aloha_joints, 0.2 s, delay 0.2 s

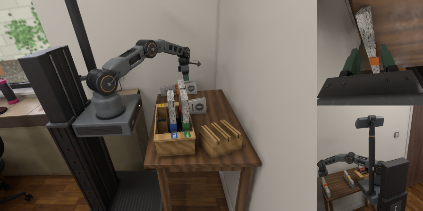R joints -52 68 45 -2 65 -128, 460 493 131, 5 0 -100, 2 -100 0, 44. Torso joints 569. Base. Camera 437 -743 606, -15 86 -49, 99 10 -12
[-0.900, 1.188, 0.781, -0.044, 1.135, -2.240, 0.47, 0.569, 0.000, 0.000, 0.000]

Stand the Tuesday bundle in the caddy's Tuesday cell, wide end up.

[-0.893, 1.313, 0.703, -0.044, 1.088, -2.254, 0.37, 0.569, 0.000, 0.000, 0.000]
